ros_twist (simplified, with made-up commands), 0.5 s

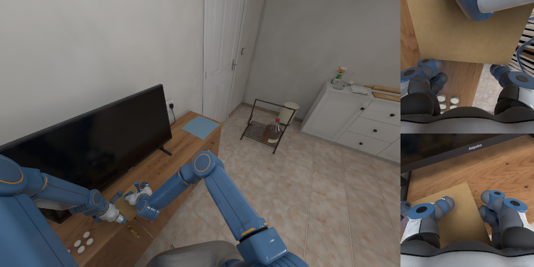R 462 268 71, 70 50 -51, 47 -86 -19, 40, tips 0 -32 116, 15 30 117, -15 30 117. L 361 354 55, 11 -5 -99, -56 -83 -2, 73, tips 0 49 116, 15 -47 117, -15 -46 117. Camera 64 -13 777, 75 -12 -65, -16 -99 0

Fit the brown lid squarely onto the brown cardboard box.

right_twist: {linear: {x: -0.006, y: 0.000, z: -0.023}, angular: {x: 0.00, y: 0.06, z: 0.01}}
right_gripper: {position: 0.036}
right_thumb: {thumb_x: 0.000, thumb_y: 0.000, thumb_z: 0.000}
right_index: {index_x: 0.000, index_y: 0.000, index_z: 0.000}
right_middle: {middle_x: 0.000, middle_y: 0.000, middle_z: 0.000}
left_twist: {linear: {x: -0.008, y: -0.001, z: -0.018}, angular: {x: 0.00, y: 0.06, z: 0.00}}
left_gripper: {position: 0.074}
left_thumb: {thumb_x: 0.000, thumb_y: 0.000, thumb_z: 0.000}
left_index: {index_x: 0.000, index_y: 0.002, index_z: -0.002}
left_middle: {middle_x: 0.000, middle_y: 0.000, middle_z: 0.000}
